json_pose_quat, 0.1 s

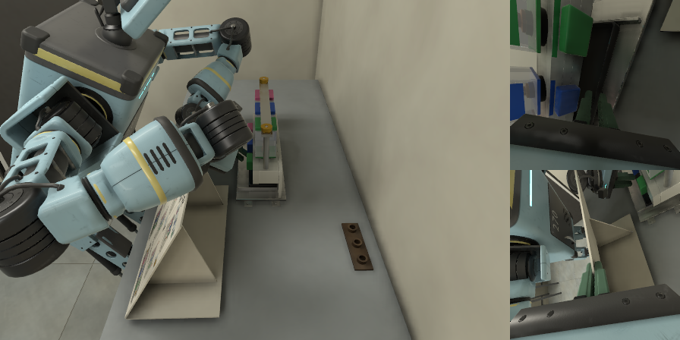R 326 -305 259, -41 57 -71, 87 1 -49, 3. L 419 24 49, 74 0 -67, -67 0 -74, 13. Base. Camera 459 -901 690, 0 80 -60, 100 0 0
{"right": {"position": [0.326, -0.305, 0.259], "rotation": [0.377, -0.702, -0.603, -0.033], "gripper": 0.003}, "left": {"position": [0.419, 0.024, 0.049], "rotation": [0.285, -0.646, 0.647, -0.286], "gripper": 0.013}, "base": [0.000, 0.000, 0.000]}

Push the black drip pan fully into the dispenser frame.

{"right": {"position": [0.325, -0.276, 0.253], "rotation": [0.379, -0.702, -0.602, -0.031], "gripper": 0.000}, "left": {"position": [0.398, 0.028, 0.079], "rotation": [0.289, -0.645, 0.650, -0.279]}}
